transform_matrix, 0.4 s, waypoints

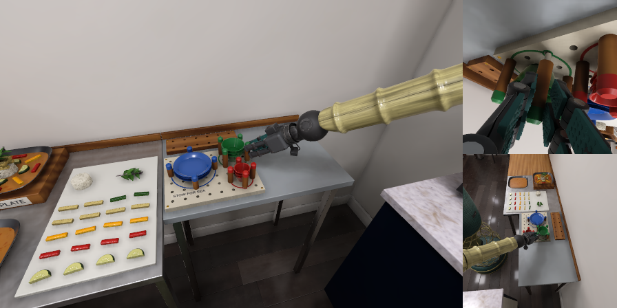R 739 -127 81, 44 62 -65, -82 57 0, 19. Base. Head -4 39. Camera 136 -7 551, 78 -5 -63, -7 -100 0
matrix: -0.370 -0.821 0.435 0.739 -0.533 0.571 0.624 -0.127 -0.761 -0.001 -0.649 0.081; gripper: 0.019
base: 0.000 0.000 0.000
head: -0.070 0.681

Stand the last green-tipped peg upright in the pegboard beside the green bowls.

matrix: -0.370 -0.821 0.435 0.743 -0.534 0.571 0.624 -0.123 -0.760 -0.002 -0.650 0.079; gripper: 0.000
